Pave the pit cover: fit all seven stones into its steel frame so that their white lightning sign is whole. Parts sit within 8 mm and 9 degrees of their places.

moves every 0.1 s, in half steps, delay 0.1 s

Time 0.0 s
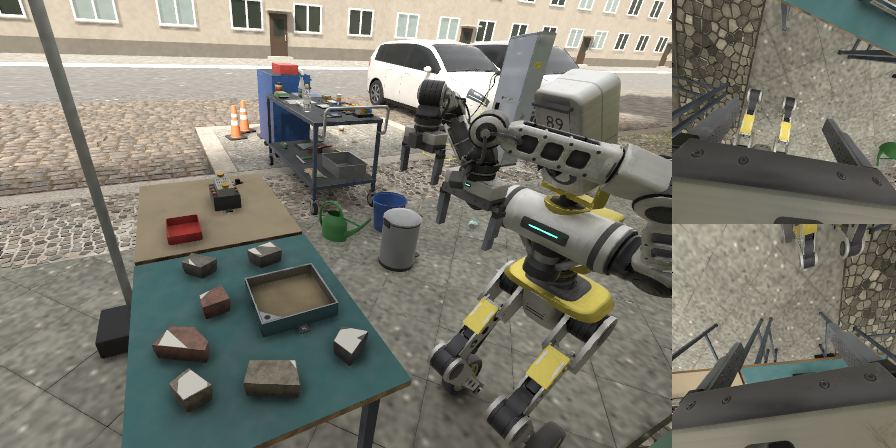C529 R561586473500600500552500415110e594550535 L571591403500600500447500585110e634550371

hold
R500496500 L500496500
R500486500e500486500 L500486500e500486500
R500472500e500470500 L500472500e500470500
R500460500e500460500 L500460500e500460500
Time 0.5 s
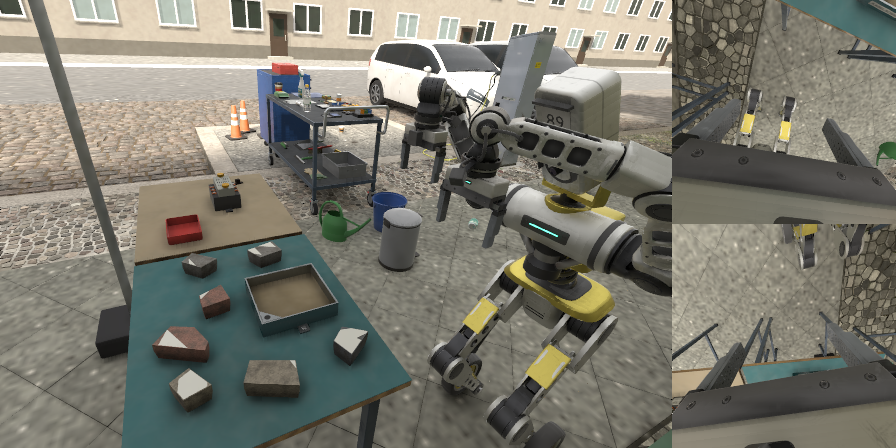C529 R561584473500600500552500415110e594549534 L571589403500600500447500585110e634549371

R500450500e501456497 L500450500e499458503
R500450500e501456497 L500450500e499458503
R500458500e500458500 L500458500e500458500
R500458500e500458500 L500458500e500458500
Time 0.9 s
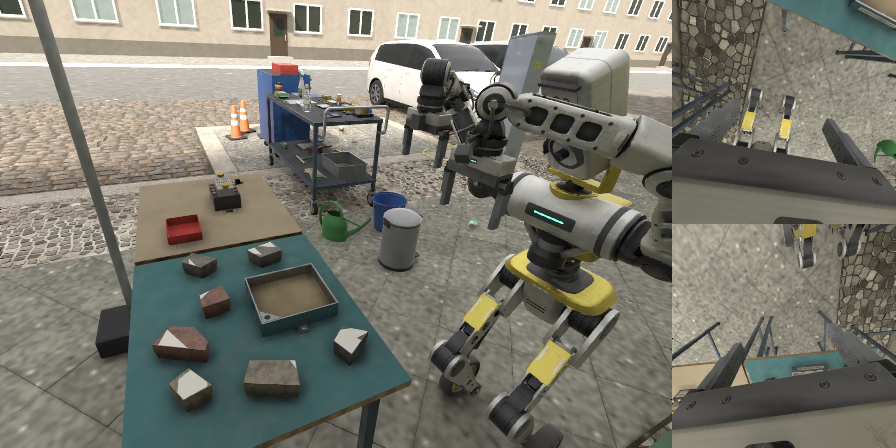C529 R561573473500600500552500415110e594539534 L571578403500600500447500585110e634540371

R500458500e500458500 L500458500e500458500
R500460500e500460500 L500460500e500458500
R500460500e500460500 L500460500e500460500
R500460500e500460500 L500460500e500460500
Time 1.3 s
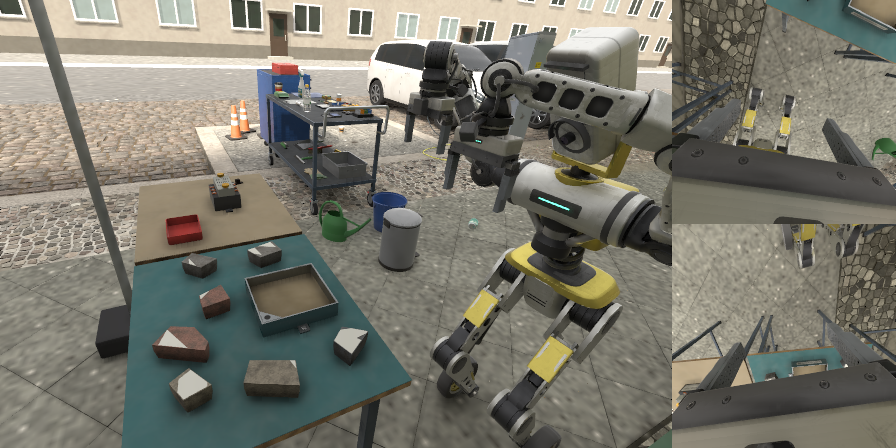C529 R561564473500600500552500415110e594530534 L571569403500600500447500585110e634531371

R500462500e500460500 L501462502e500460500
R500462500e500460500 L501462502e500460500
R500464500e499462503 L500464500e499460498
R500474500e498466505 L500474500e500462496
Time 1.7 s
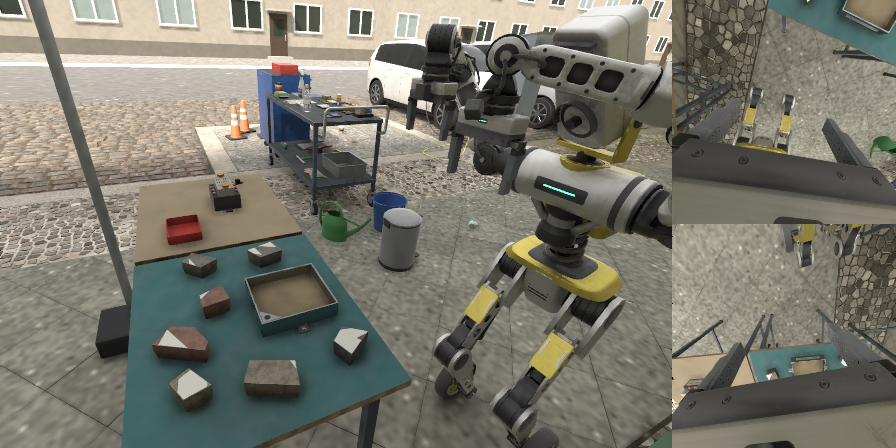C529 R561556473500600500552500415110e594521534 L571561403500600500447500585110e634522371

R500488500 L499488498
hold
hold
hold
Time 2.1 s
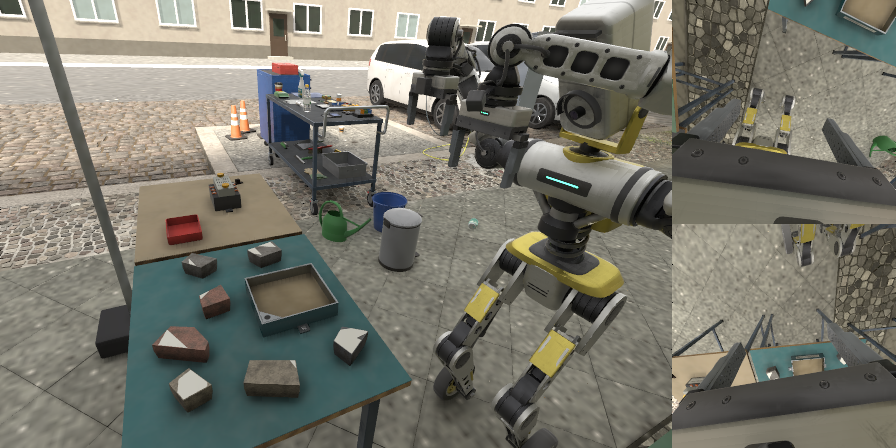C529 R561553473500600500552500415110e594517535 L571558403500600500447500585110e634517371

hold
R500500500
B505500502
B514500507
L497502499 B526500513
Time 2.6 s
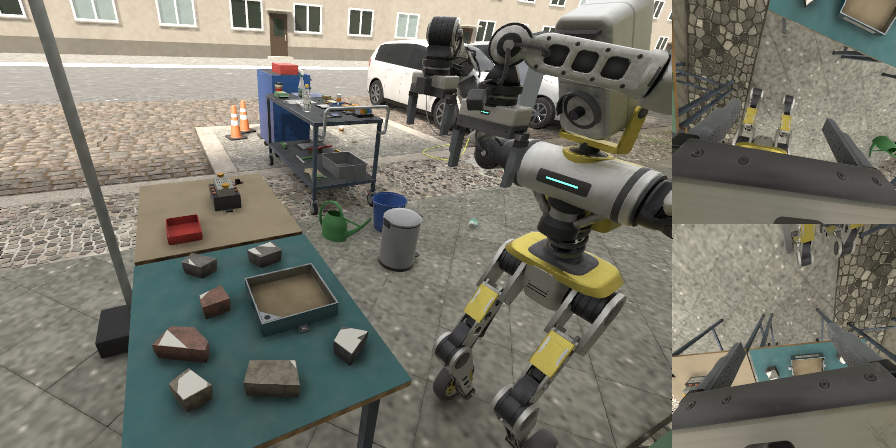C529 R561553472500600500553500415110e593517534 L570558402500600500447500585110e633517370

B537501519
B547501523
B554501527
B560502530
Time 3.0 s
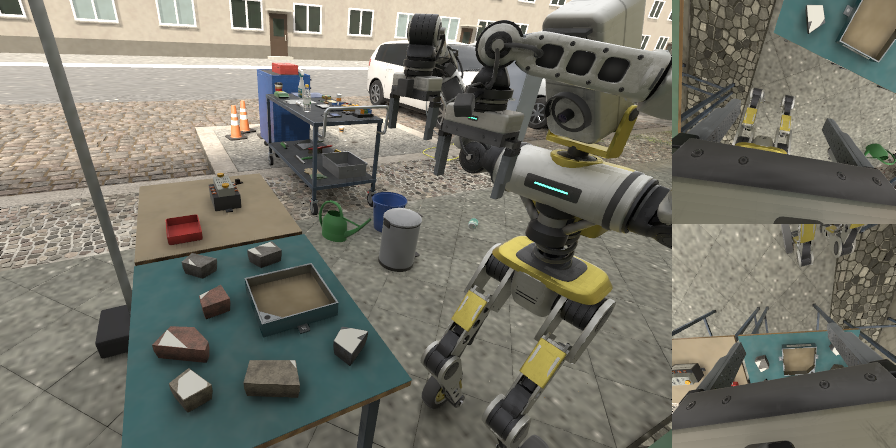C529 R545553456500600500558500418110e577517522 L558558387500600500442500581110e625517361

L499500498 B563502532
R499500496 B564502533
B564502532
B561502531
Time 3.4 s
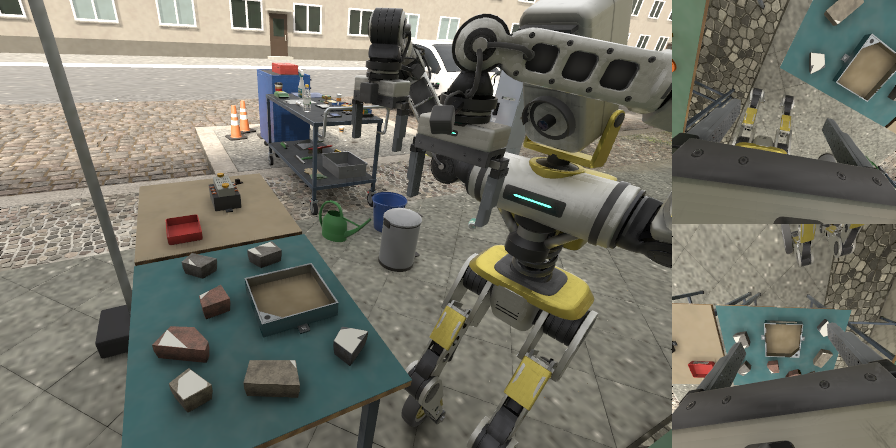C529 R521553429500600500566500424110e547517498 L542558361500600500434500575110e611517343

B556501528
B548501525
B540501520
R503498503 B530501515
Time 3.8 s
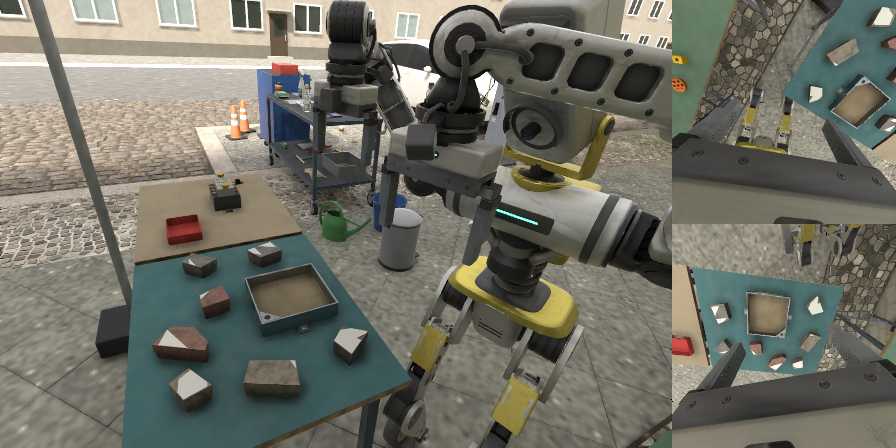C529 R504554404500600500572500430110e523517474 L530558338500600500428500570110e600517325

B518500510
L501498504 B507500504
hold
hold
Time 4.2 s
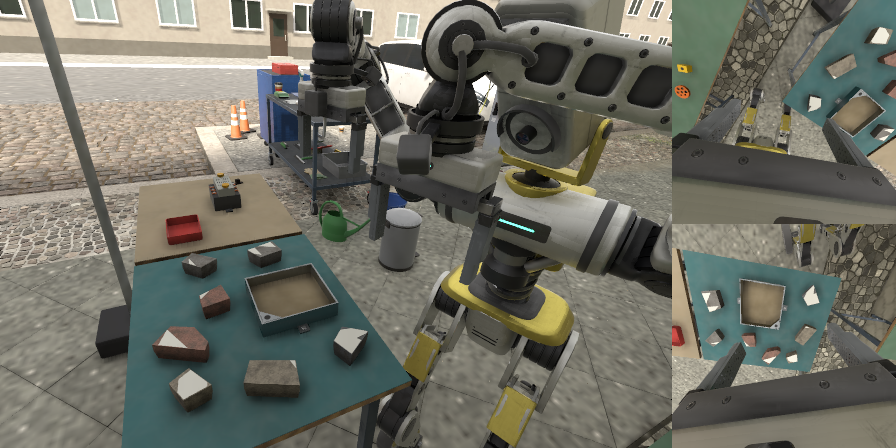C529 R500553397500600500573500432110e515517465 L527558332500600500427500568110e597517318

hold
hold
hold
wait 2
R498502501497504499500
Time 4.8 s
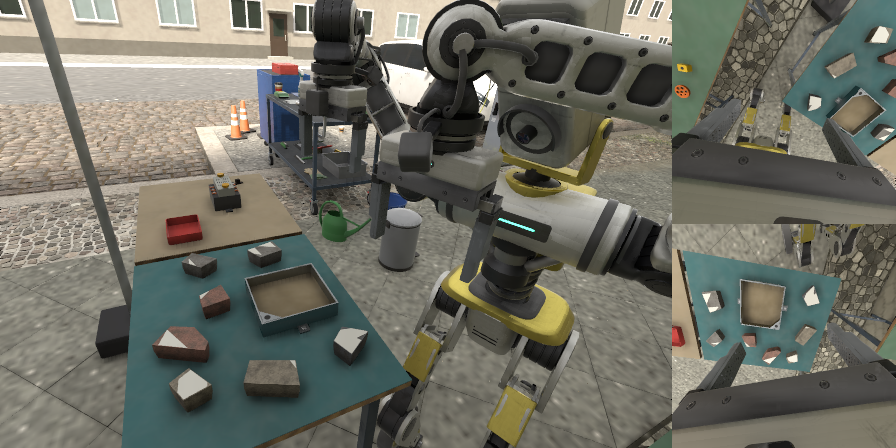C529 R500553397500600500573500432110e515517465 L527558332500600500427500568110e597517318

R496506500495510493500
R491512499492516490500
R489516498489520487500
R487522499485528482500
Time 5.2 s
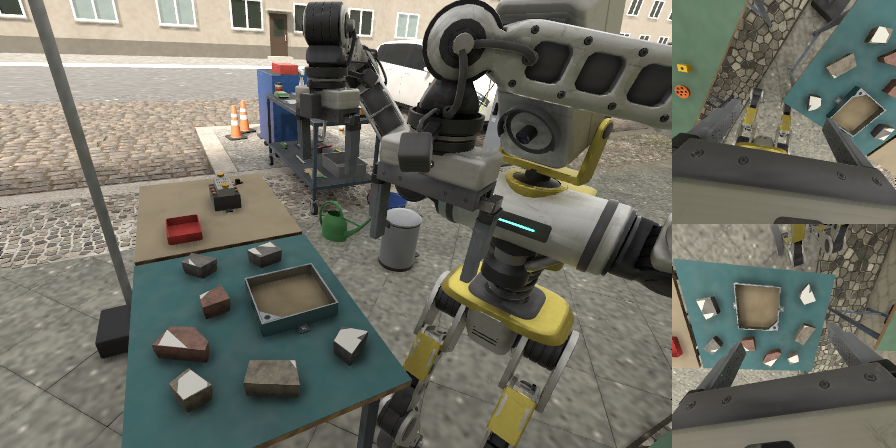C529 R498555397505600495567493426110e514519466 L527558332500600500427500568110e597517318

R486526497483534477500
R483530496482538470500
R482534492482544464500
R482540486482548458500
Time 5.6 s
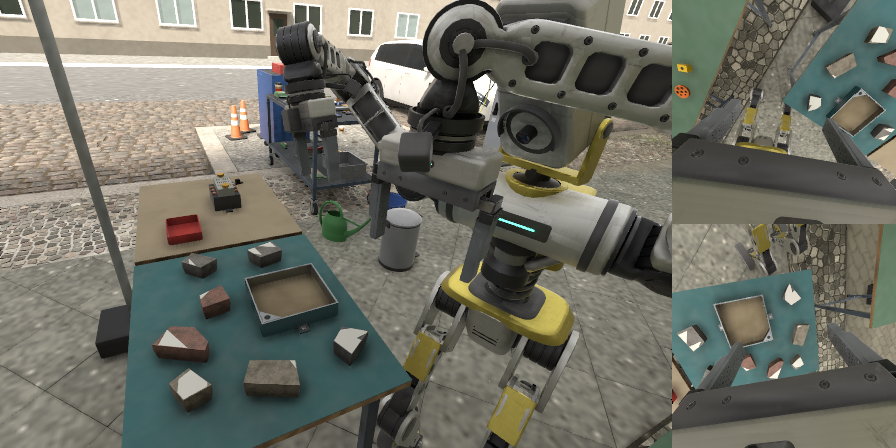C529 R495561396521595479541472413110e509526472 L527558332500600500427500568110e597517318

R484544480482552453500
R487548477486554445500
R489550472490554440500e469582520
R489554466492552434500e469588514
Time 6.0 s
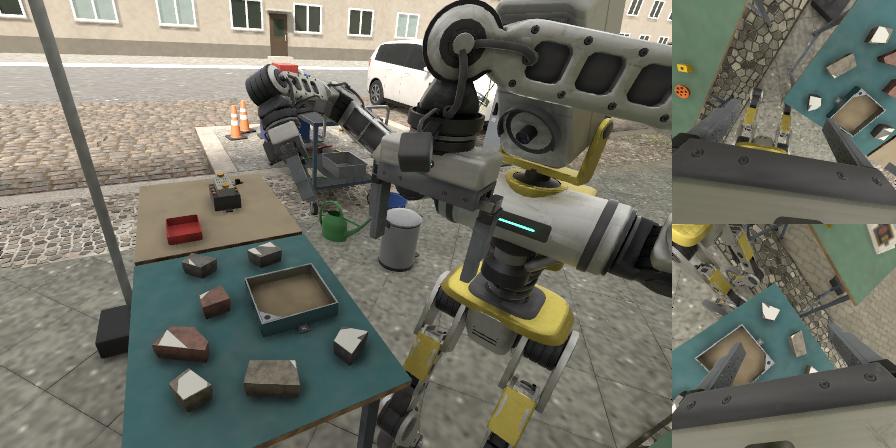C529 R492571391543579456490455411110e503541477 L527558332500600500427500568110e597517318

R490560461495548431500e471594509
R493564460501542435500e472596500
R498568460505530445500e471598492
R502570461506518459500
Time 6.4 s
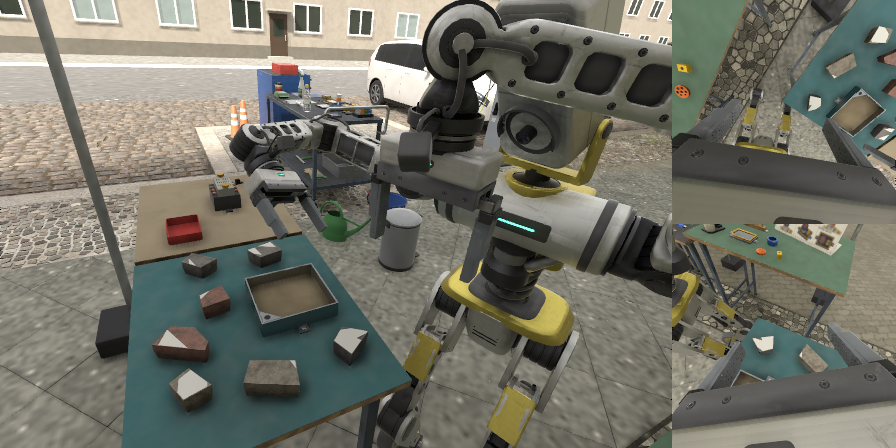C529 R490585383557553438442472423110e496561479 L527558332500600500427500568110e597517318

R505574462509506478500e474576471
R506574464511494494500e473564461
R508570465509486507500e471548451
R508566465510482515500e472536449
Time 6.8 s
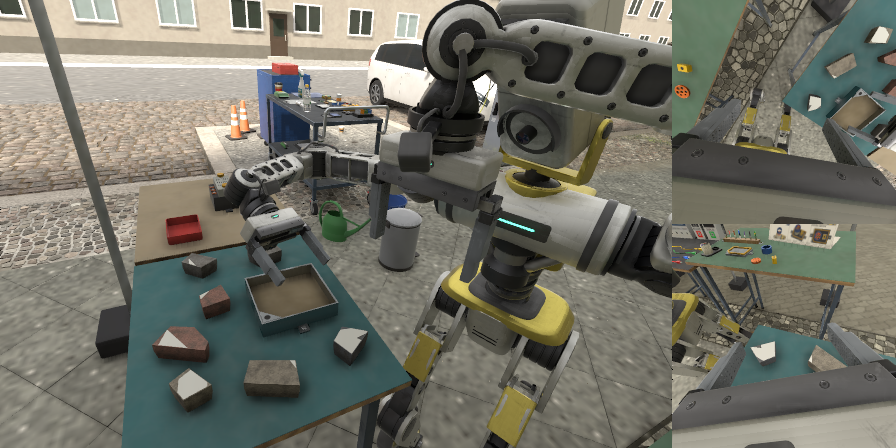C529 R491600374564548440438485423110e491578473 L527558332500600500427500568110e597517318

R508562465510480522500e473528446
R508558465512478525500e474520442
R508554465515476529500e472506438
R504546464514476531500e473498435
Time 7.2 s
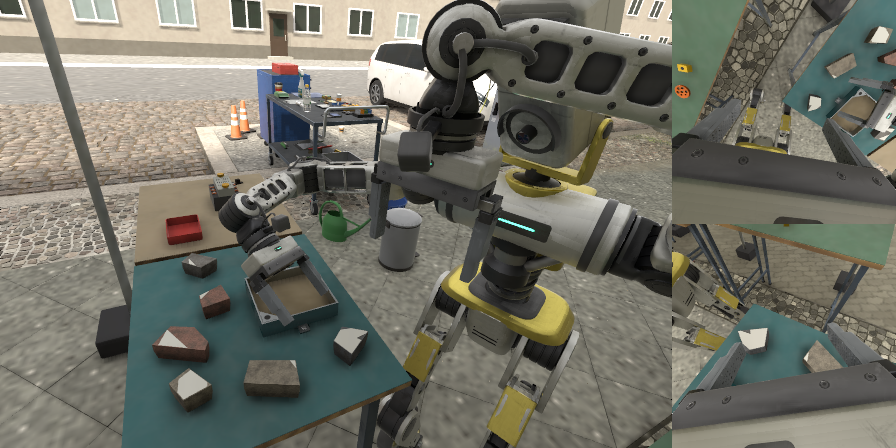C529 R494614367563563455454484413110e485585461 L527558332500600500427500568110e597517318

R498540467515476533500e477488438
R491536471515478535500e479480439
R486528473515480535500e483474442
R481522477516480537500e486476441
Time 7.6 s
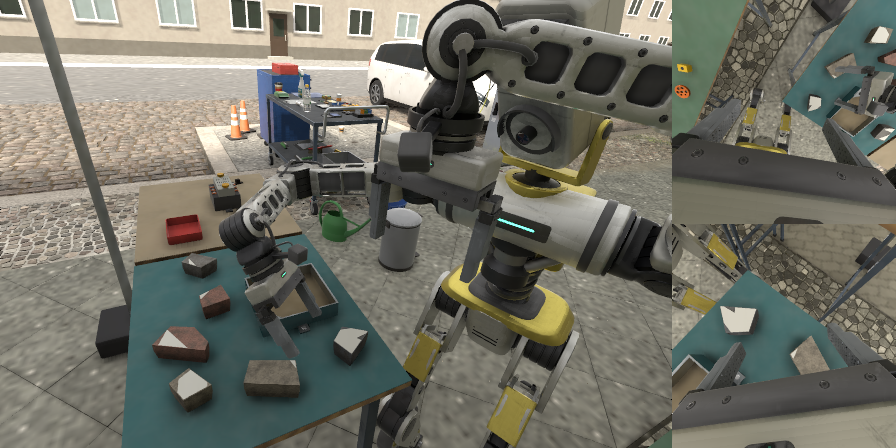C529 R493623360551582474475485404110e479583446 L527558332500600500427500568110e597518318

R475514479514482537500e490470450
R472508483513484536500e492466452
R469504486513486534500e495464457
R467500487512490532500e495462465
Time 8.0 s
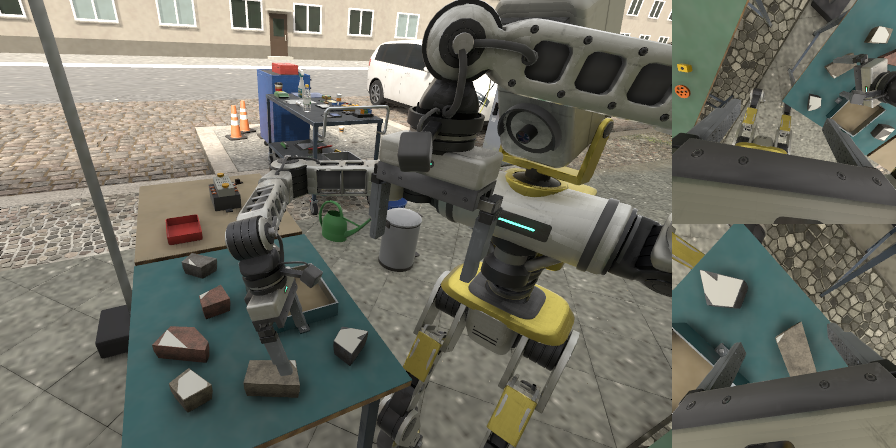C529 R487625355529595489491491401110e477576435 L527558332500600500427500568110e597517318

R469494490509492531500e499468470
R471490492508492527500e501470474
R474492495508494521500e501478480
R477492496506496517500e502478482
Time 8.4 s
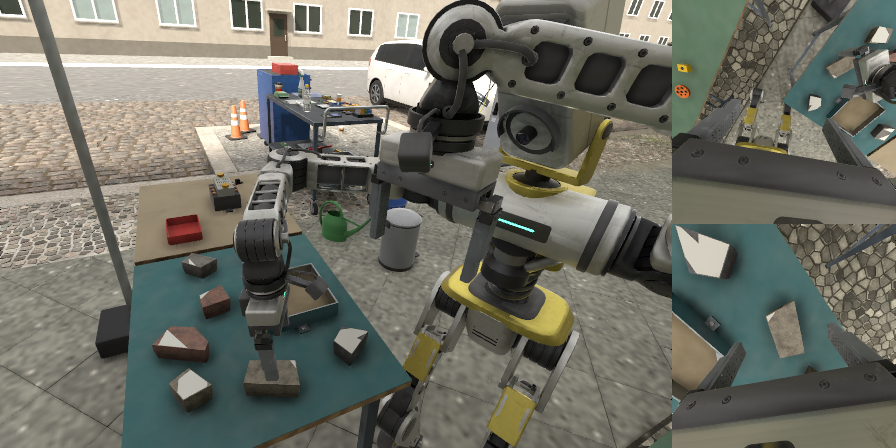C529 R480624353508600497499497400110e477569428 L527558332500600500427500568110e597518318

R484494497505496513500
R490496497503498507500
R496498500
R500500500501500502500
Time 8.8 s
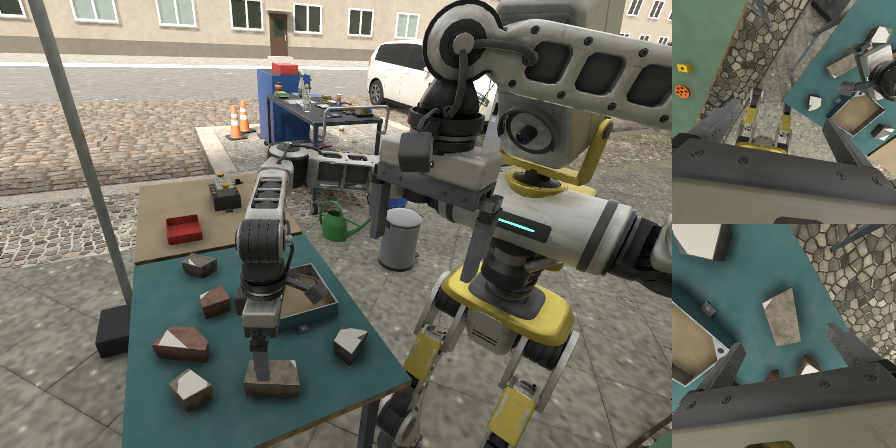C529 R477623353501600500501500400110e477566425 L527558332500600500427500568110e597517318

hold
hold
R501526502497500499465
R501552502
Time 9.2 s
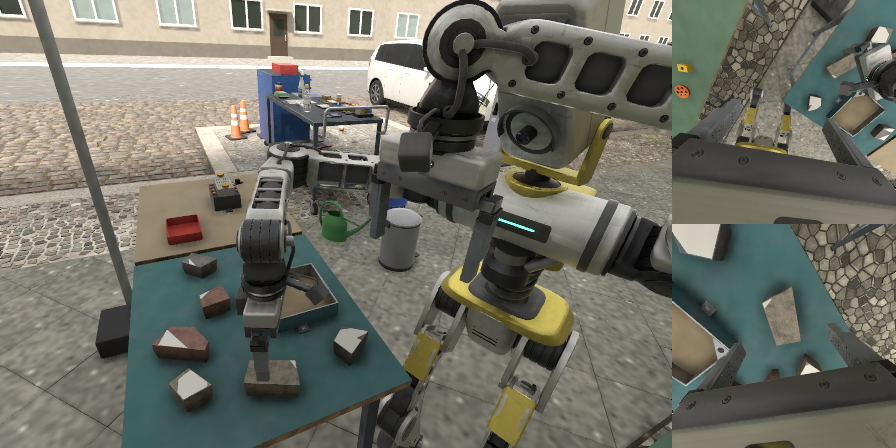C529 R477623352500600500501500400110e477566424 L527558332500600500427500568110e597517318

R501556502
R503544501
R503524501
R500508500
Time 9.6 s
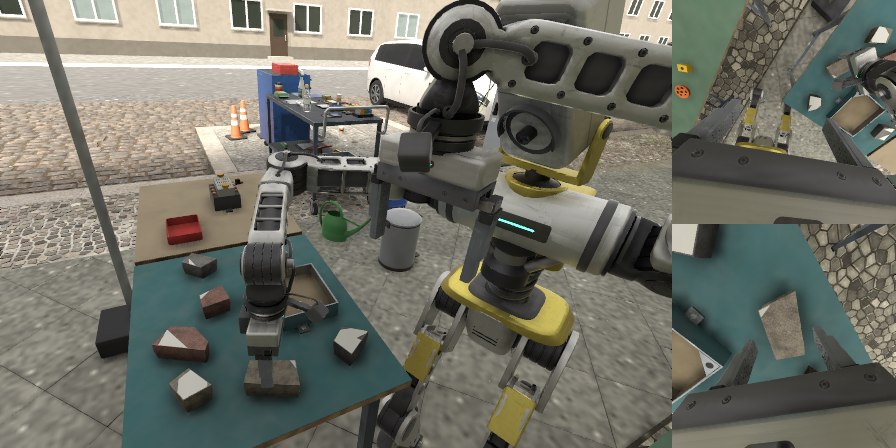C529 R478634353500600500501500400075e477570425 L527558332500600500427500568110e597517318

hold
R500500500
R500502500
R500512500
R500524500
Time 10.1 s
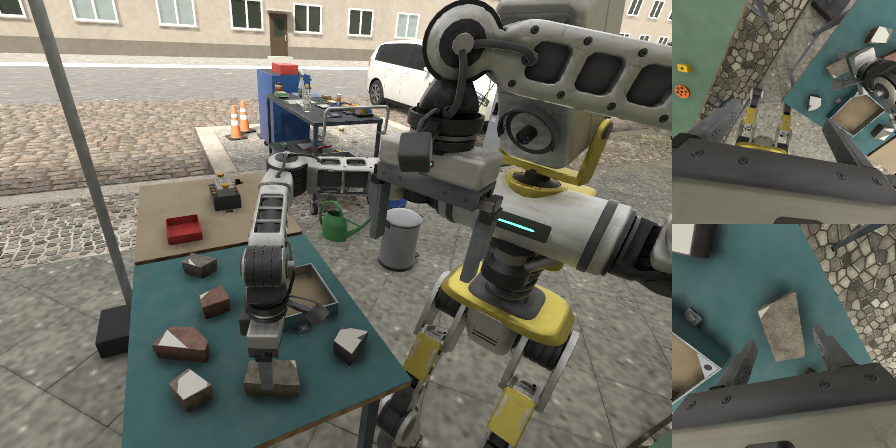C529 R478635353500600499501499400075e477571425 L527558332500600500427500568110e597517318

R500528500
R500526500
R500516500
hold
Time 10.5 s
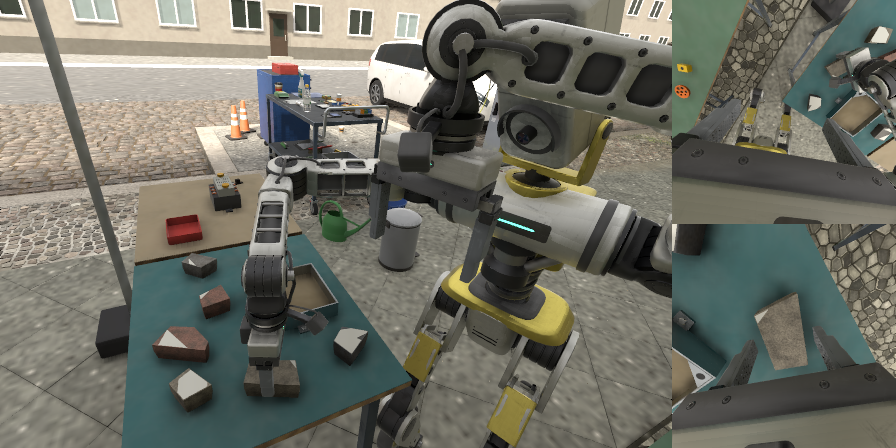C529 R478640353500600499501499400075e477573424 L527558332500600500427500568110e597517318

hold
R500500500500500500460
R500500500500500500460
R500500500500500500460
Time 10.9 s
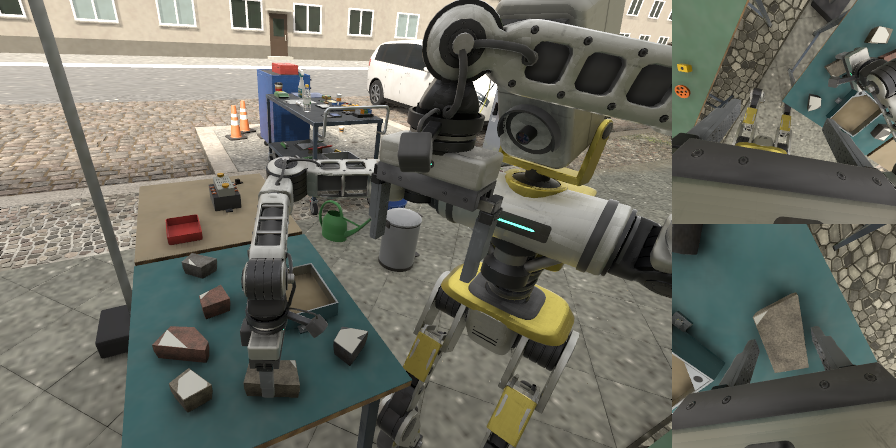C529 R478641353500600499501499400055e477573424 L527558332500600500427500568110e597517318

R500500500500500500490
R500496504500502500490
R501484519500518500490
R501466538500540500500
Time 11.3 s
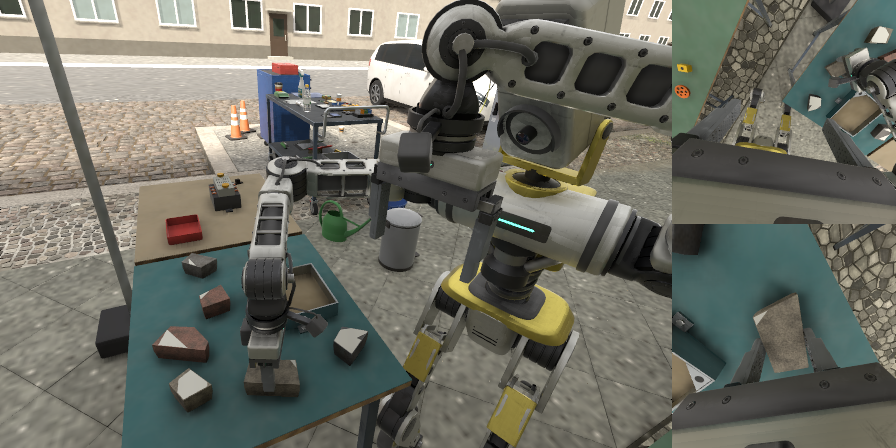C529 R478641354500600500499500400051e477573425 L527558332500600500427500568110e597517318

R503440559500564500500
R506426577500580500500e506470583
R506448585500588500500e512476588
R507480587500592500500
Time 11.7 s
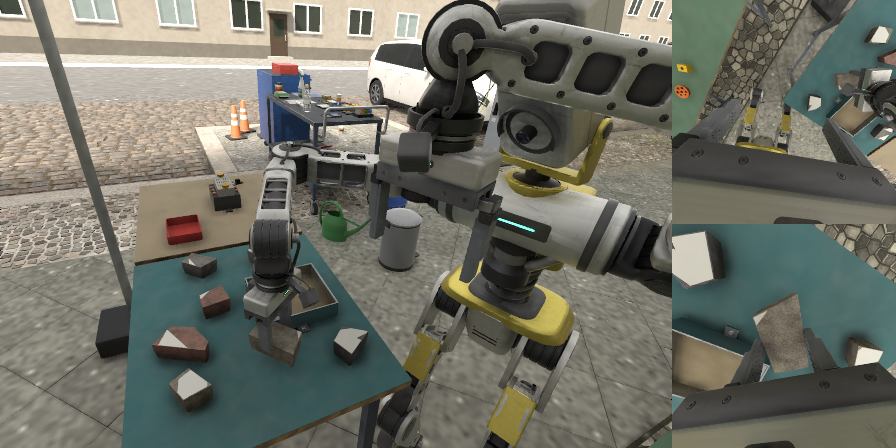C529 R478629368500600499450499413051e477569438 L527558332500600500427500568110e597517318

R507496587500592500500
R505496588500592500500
R506498590502594499500
R506498590502594499500
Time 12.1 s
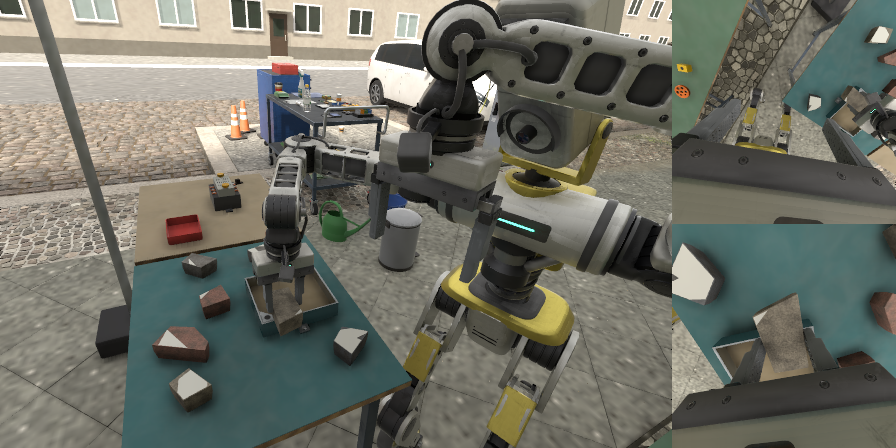C529 R479628387499600499406499466051e482569457 L527558332500600500427500568110e597517318

R507498587500592500500
R507498587500592500500
R505500588500592500500
R505500586500592500500
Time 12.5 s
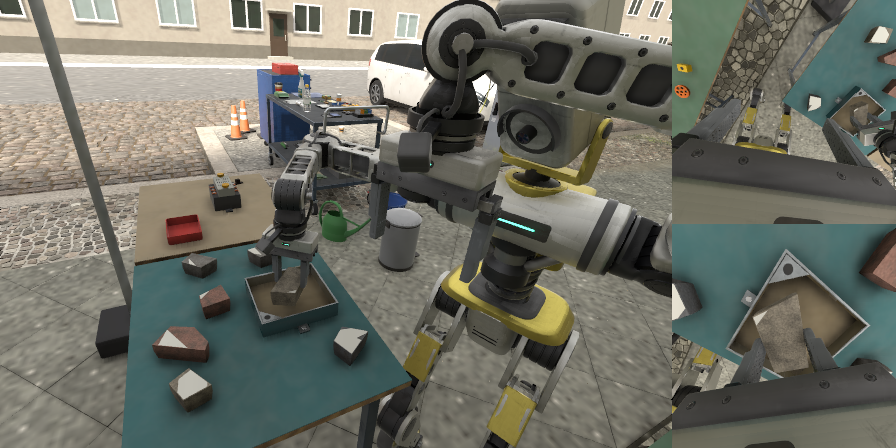C529 R481628407499600500406499535051e492572476 L527558332500600500427500568110e597517318

R507500581500586500500e568512562
R507500574502578499500e565518553
R504500556502560499500
R503500535500538500500
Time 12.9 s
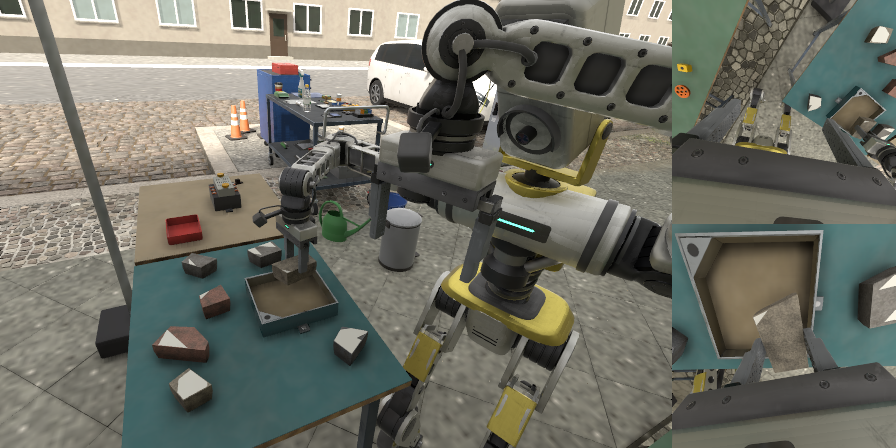C529 R482629424500600500444499583051e507574490 L527558332500600500427500568110e597518318

R502500516500518500500
hold
R500496500
R500496500500500500500
R500498500
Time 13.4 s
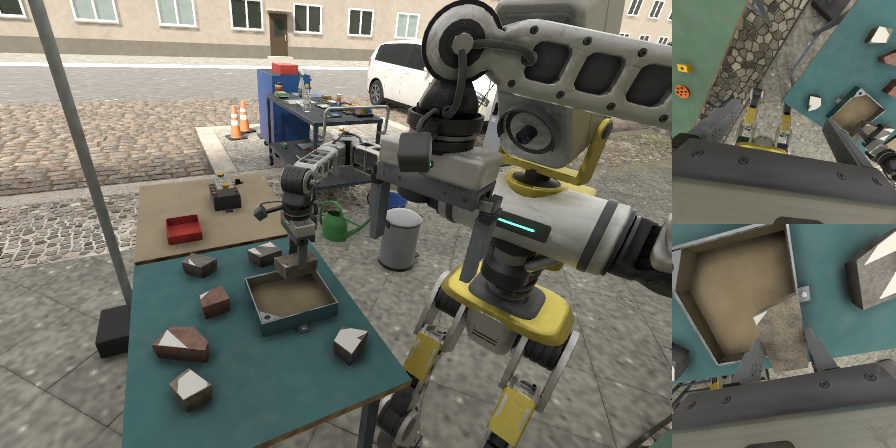C529 R482629427500600500455500589051e511575493 L527558332500600500427500568110e597517318

R500504500
R500508500
R500514500500502500500
R500520500
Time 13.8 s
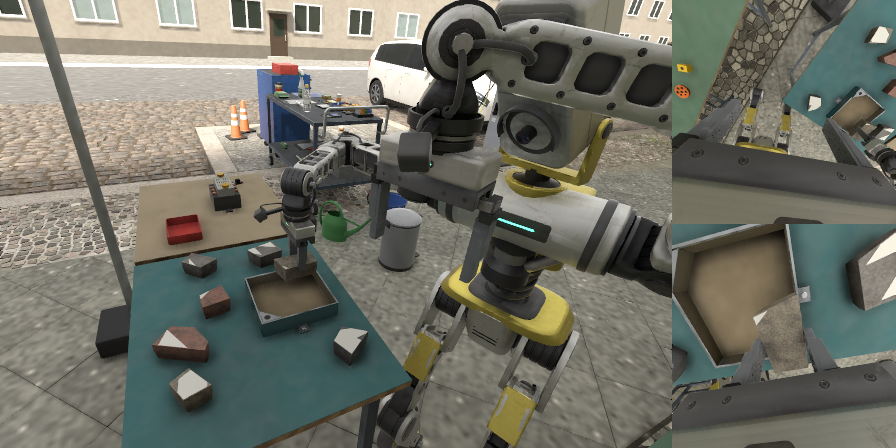C529 R482631427500600500455500589051e511575493 L527558332500600500427500568110e597517318

R500522500500500500500
R500520500
R502516499
R500512500
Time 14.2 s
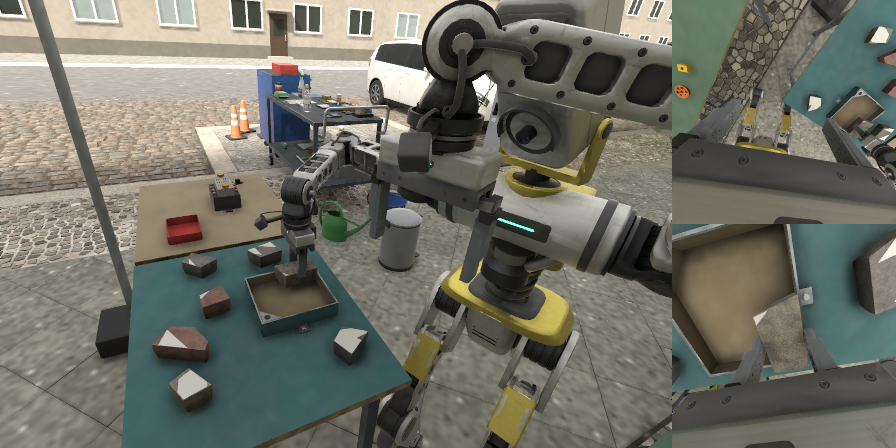C529 R482636427500600500456500590051e511574493 L527558332500600500427500568110e597517318

R500506500
R500502500
hold
hold
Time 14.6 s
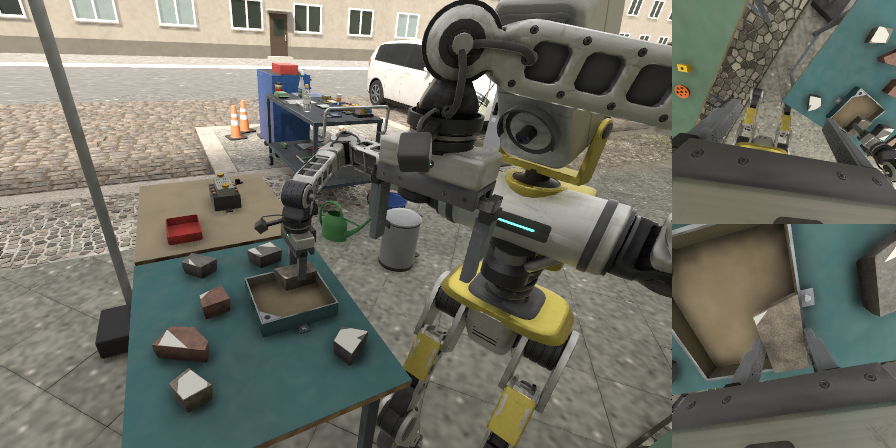C529 R482638427500600500456500590051e511574493 L527558332500600500427500568110e597517318

R502500499500500500528
hold
R500502500
hold
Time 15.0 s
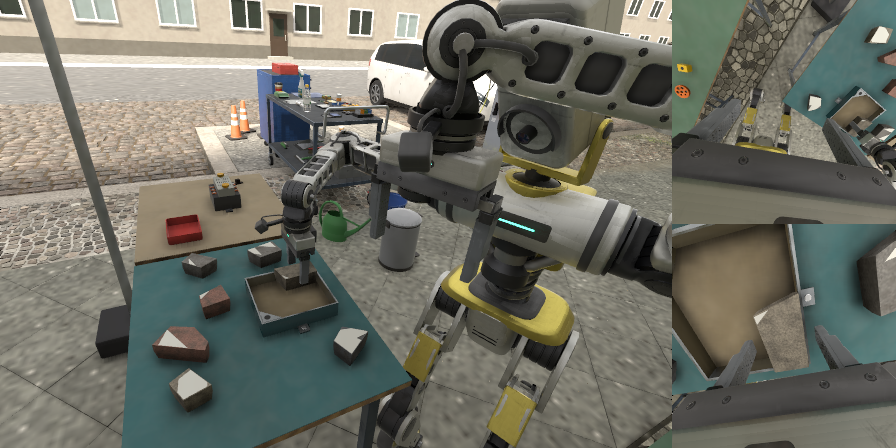C529 R482638427500600500456500590079e511574492 L527558332500600500427500568110e597517318

R500500500
hold
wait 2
R500484500
R497470503
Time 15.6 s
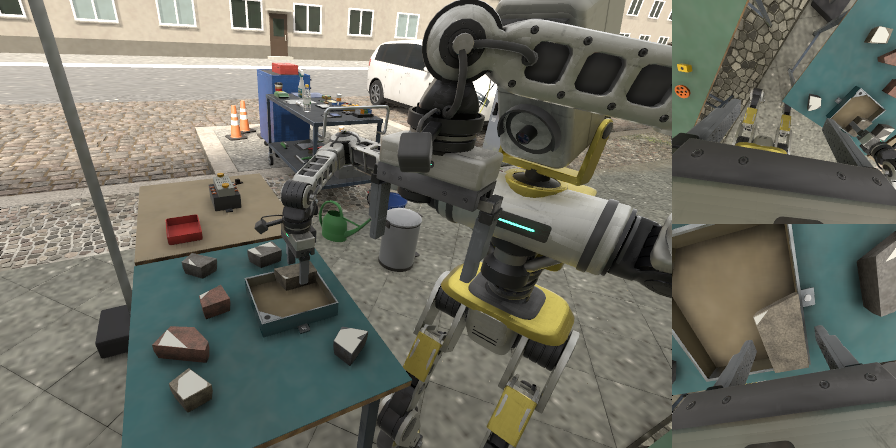C529 R482638427500600500456500590079e511574492 L527558332500600500427500568110e597517318

R482472520500496500500
R462480540500490500500e519506510
R440490563500484500500e525508514
R425498579500480500500e518508508
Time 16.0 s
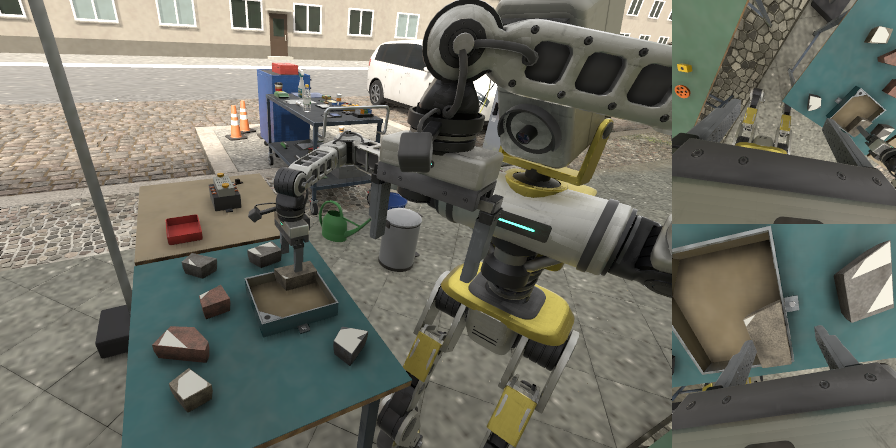C529 R476632433500600500451500587079e513575494 L527558332500600500427500568110e597517318

R420504583500480500500e514504508
R426510577500480500500e500500500
R445512559501484502500
R464510539503490501500
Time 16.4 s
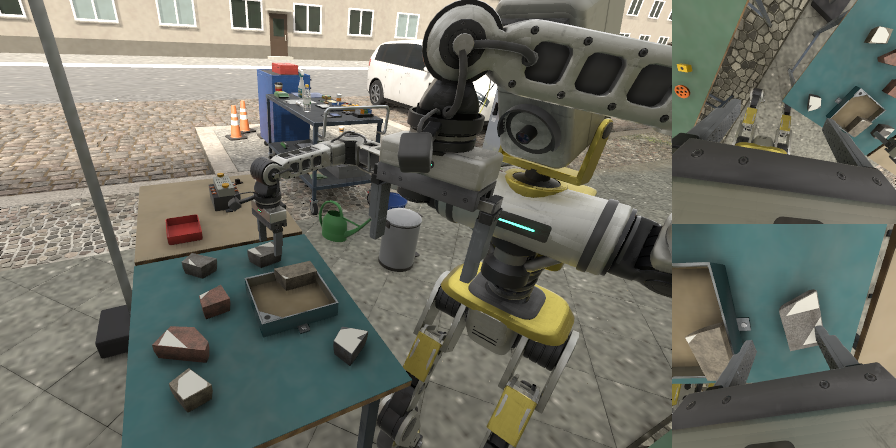C529 R460633450500600500439500579079e516575495 L527558332500600500427500568110e597517318

R482506520
hold
hold
R500500500
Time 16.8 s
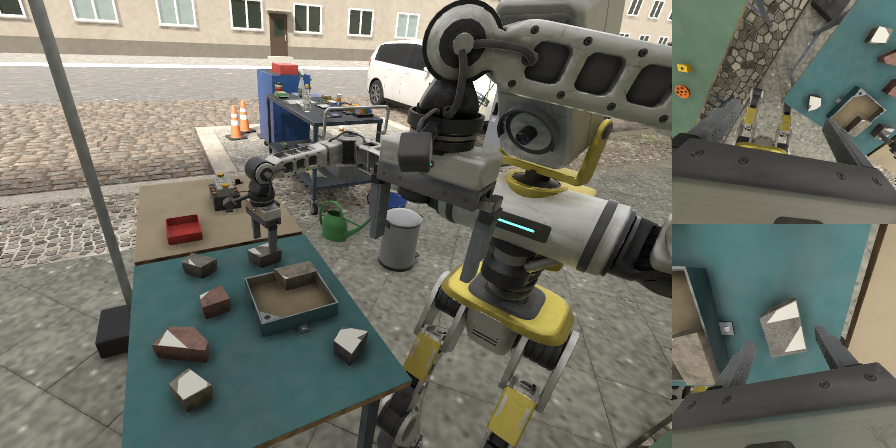C529 R456634453500600501437499577079e515575495 L527558332500600500427500568110e597518318

R500502500
R500512500
R500524500
R500528500
R500526500
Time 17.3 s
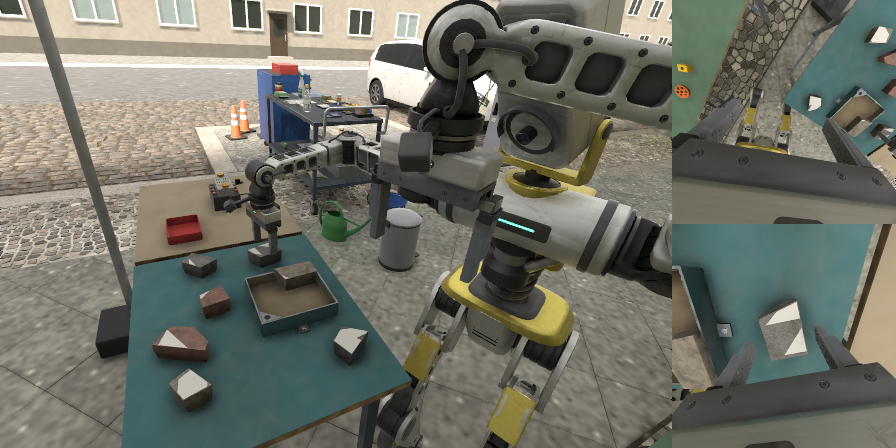C529 R456637454500600501437499577079e515575495 L527558332500600500427500568110e597518318

R500516500498498501500
hold
R500500500500500500500
hold
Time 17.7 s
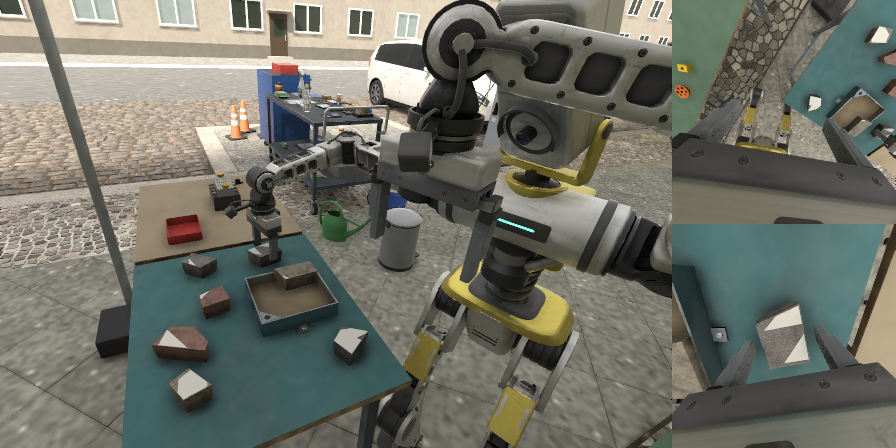C529 R456641454500600500436500577079e515575495 L527558332500600500427500568110e597518318

R500500500500500500460
R500500500500500500460
R500500500500500500460
R500500500500500500490
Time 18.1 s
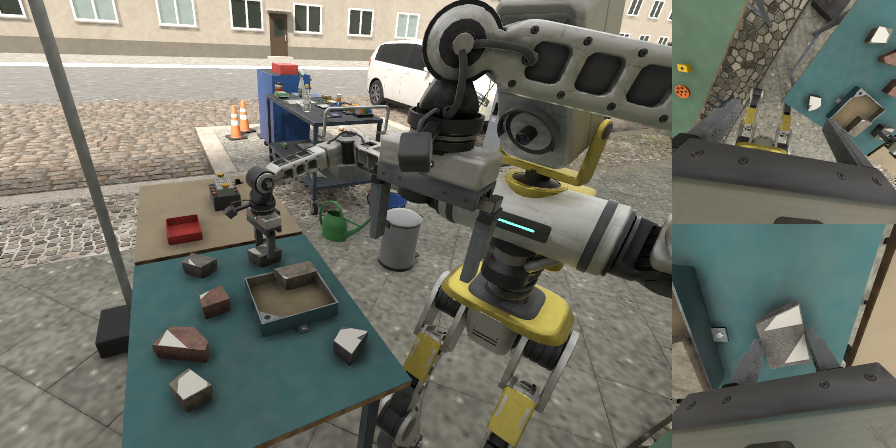C529 R456641454500600500436500577055e515575495 L527558332500600500427500568110e597518318

R501496497500496500490
R501484491500478500490
R501464480500458500500e494504496
R505438468500432500500e489504493
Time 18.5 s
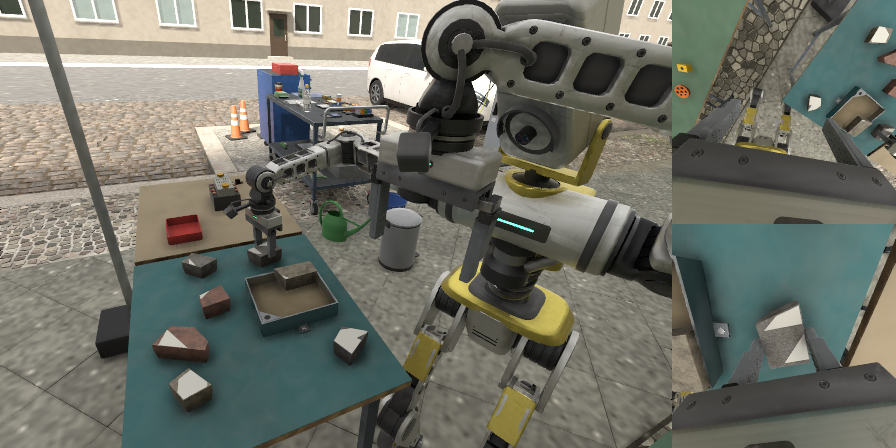C529 R457639452500600500428500569055e515574495 L527558332500600500427500568110e597518318

R507420461500412500500e486500492
R508438459500404500500e484496491
R507466457498400501500e481496488
R507488457500400500500e481496488
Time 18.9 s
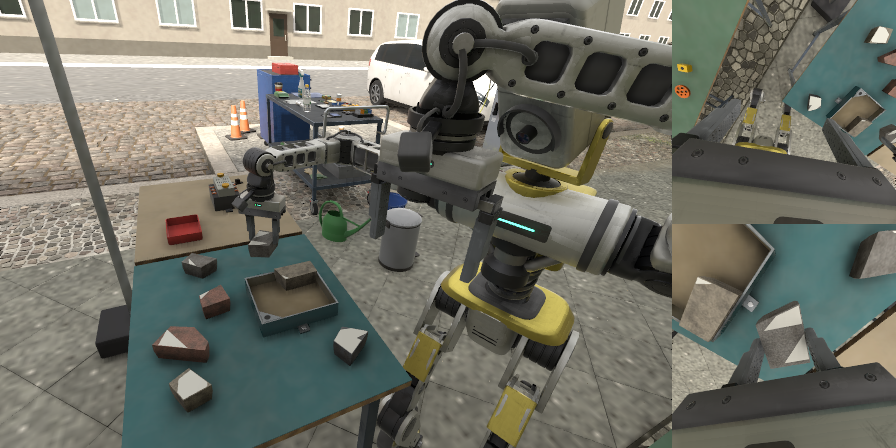C529 R458626444499600500401499510055e512575493 L527558332500600500427500568110e597517318

R507496457500400500500e477500483
R507498457500398500500
R507498457500398500500
R507498457500400500500
